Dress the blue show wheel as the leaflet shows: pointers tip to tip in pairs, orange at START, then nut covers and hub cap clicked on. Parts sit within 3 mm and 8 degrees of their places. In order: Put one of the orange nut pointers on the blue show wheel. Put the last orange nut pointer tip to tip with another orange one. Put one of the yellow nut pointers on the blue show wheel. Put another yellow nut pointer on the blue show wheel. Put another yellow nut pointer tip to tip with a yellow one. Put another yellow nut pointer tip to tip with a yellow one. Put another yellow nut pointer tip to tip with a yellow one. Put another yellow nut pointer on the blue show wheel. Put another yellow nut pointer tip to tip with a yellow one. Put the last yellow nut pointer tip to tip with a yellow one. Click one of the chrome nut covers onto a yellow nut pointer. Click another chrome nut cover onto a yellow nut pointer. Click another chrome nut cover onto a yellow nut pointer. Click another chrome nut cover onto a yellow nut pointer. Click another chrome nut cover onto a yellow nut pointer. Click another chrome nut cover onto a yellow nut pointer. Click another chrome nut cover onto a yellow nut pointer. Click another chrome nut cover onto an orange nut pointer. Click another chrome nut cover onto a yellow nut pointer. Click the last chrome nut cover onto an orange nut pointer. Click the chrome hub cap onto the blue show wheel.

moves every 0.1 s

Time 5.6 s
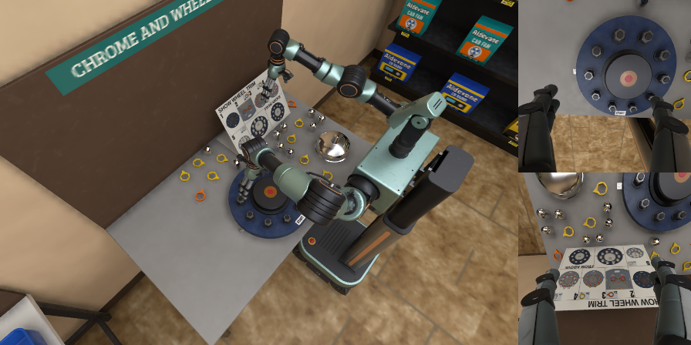C560 R518730490500600500434500425126t500425646i512574647m488574647e590695465 L496753385500600500566500575126t500575645i512426647m488426647e540666325

R503500500 L502499500
R503498500e499500501 L502497500
R503492500e500493500 L501492500e499493502
R503485499e500486500 L501485500e499486502
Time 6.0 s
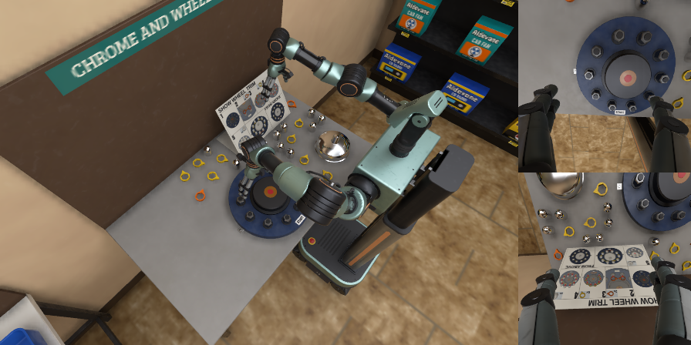C560 R518727490500600500434500425126t500425646i512574647m488574647e590694465 L496751386500600500566500575126t500575645i512426647m488426647e540664325

R503479499e499485501 L502478500e500480502
R503474500e497488503 L502473500e501477503
R503472500e497487503 L502471500e502476503
R503474500e499482502 L502473500e501476502
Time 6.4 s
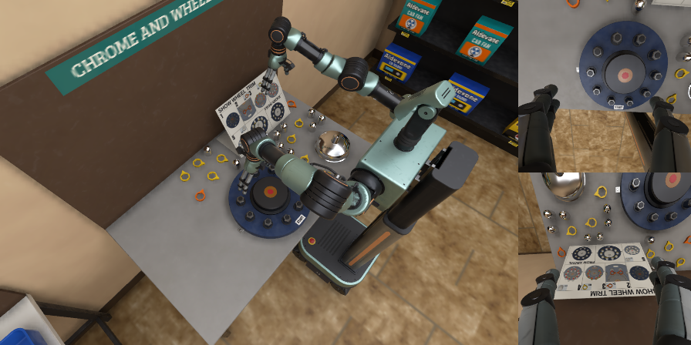C560 R518716490500600500434500425126t500425646i512574647m488574647e589687466 L497740386500600500566500575126t500575645i512426647m488426647e541655325

R503477500e500479501 L501477500e499478502
R503477499e500479500 L501477499e499478502
R503477499e500478500 L502476500e499477502
R503477500e500479501 L502476500e500477503
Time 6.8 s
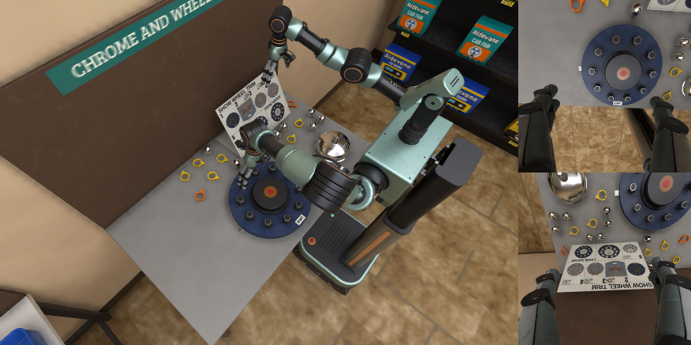C560 R518707490500600500434500425126t500425646i512574647m488574647e589677466 L496730385500600500566500575126t500575645i512426647m488426647e541645325

R503476500e500478501 L502475500e500477503
R503476500e500479501 L502476500e499477502
R503478500e500478500 L502478500e498478502
R503483499e503470498 L501483500e496480502
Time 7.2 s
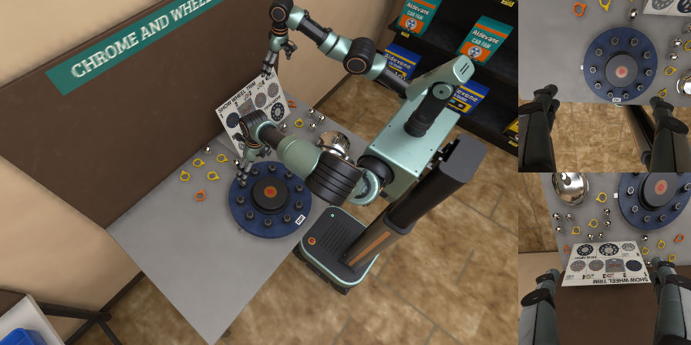C560 R518697491500600500434500425126t500425646i512574647m488574647e589667466 L496721385500600500566500575126t500575645i512426647m488426647e541635325

R503491499e503479498 L501490500e496488502
hold
R503500500 L502499500
hold
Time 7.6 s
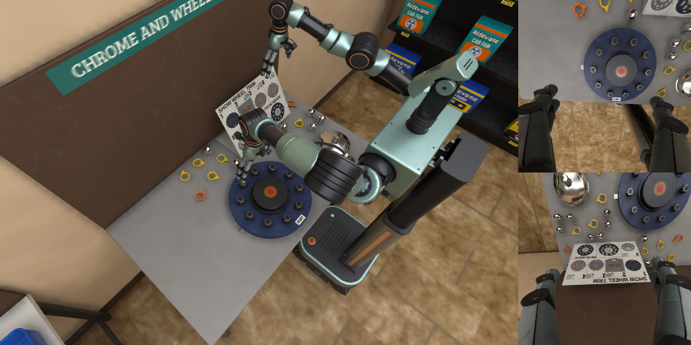C560 R518696490500600500434500425126t500425646i512574647m488574647e590662465 L496720385500600500566500575126t500575645i512426647m488426647e540632325

hold
hold
B503502497
B513508487
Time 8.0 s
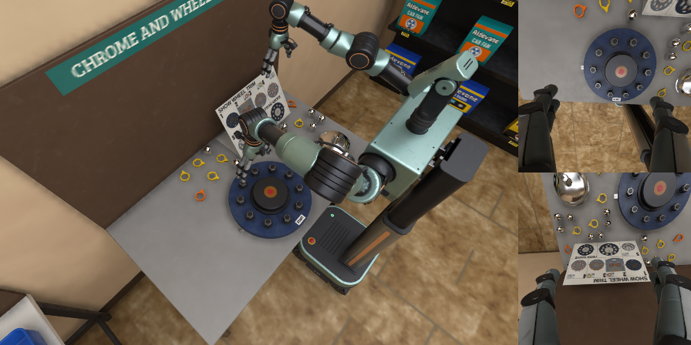C560 R519695491500600500434500425126t500425646i512574647m488574647e590662466 L496719386500600500567500575126t500575645i512426647m488426647e539632325

B527516473
B536521464
B538522462
B530517470
